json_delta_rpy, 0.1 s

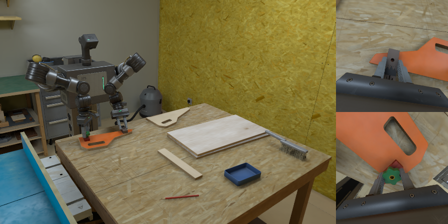R 442 -201 53, 0 0 -100, 70 -71 0, 42. L 472 37 42, 64 -13 -76, -20 -98 0, 30. Base. Camera 1880 -760 808, -71 59 -38, 63 78 4

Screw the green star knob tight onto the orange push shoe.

{"right": {"grip": 0.29}, "left": {"grip": 0.00}}
